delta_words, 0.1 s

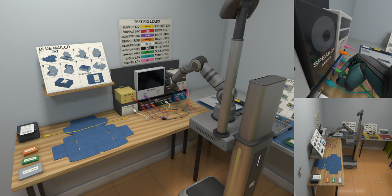R 223 629 1571, -29 82 49, 86 0 51, 0, tips 16 30 91, 16 46 92, 5 38 53. Base. Camera 753, 0 40 92, 100 1 0

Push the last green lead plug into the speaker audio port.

R left 2 away 2 tipaway 0t502511494i503488492m500500499
